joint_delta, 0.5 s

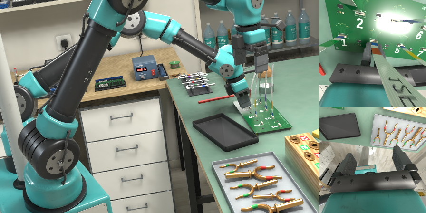R joints -9 25 91 -21 68 18, 621 -287 309, 0 0 -100, 0 -100 0, 94. L joints -16 64 72 -31 38 18, 804 41 38, 24 -8 -97, -33 -95 -1, 12. Camera -206 -1521 790, 37 86 -37, 89 -44 -13

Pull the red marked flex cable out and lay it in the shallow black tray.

L496490498508512494495
